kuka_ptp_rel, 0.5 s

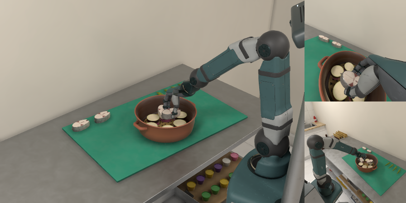R joints 16 3 131 7 23, 511 -104 129, 14 20 -97, 83 -56 0, 38, tips 15 13 125, 21 66 126, 4 66 126. Torso joints 586. Base. Camera -178 1218 1080, 43 -74 -52, -86 -50 0

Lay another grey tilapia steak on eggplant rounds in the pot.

PTP_REL {A1 0.03, A2 2.20, A3 1.20, A4 -3.38, A5 -0.02}
GRIP(23.6)
